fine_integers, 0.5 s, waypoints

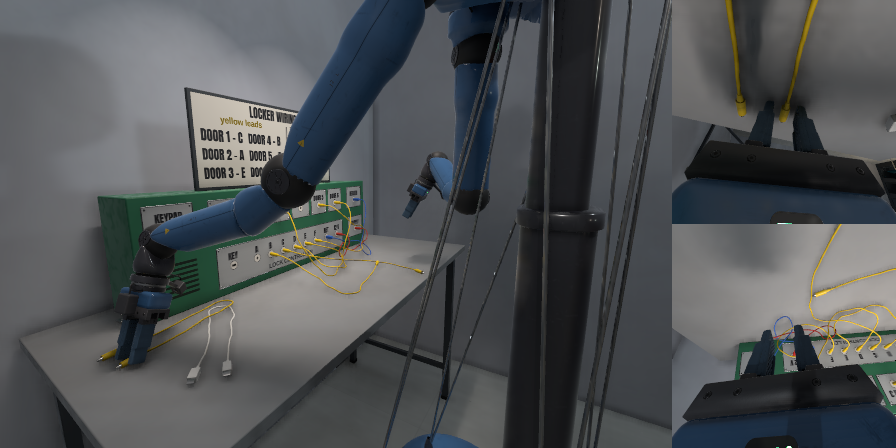R 350 -449 987, 47 7 -88, -15 99 0, 29. L 534 474 817, -7 38 -92, -98 -19 0, 29. Base. Camera -111 686 1157, 57 -80 -17, -82 -58 -2
35009,-44943,98717,-1923,26431,502,2919,53443,47421,81652,-21951,18187,4462,2906,0,0,0

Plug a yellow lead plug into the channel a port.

35056,-44915,98721,-1923,26439,500,2919,53329,47343,81521,-21949,18187,4464,0,-5,0,0
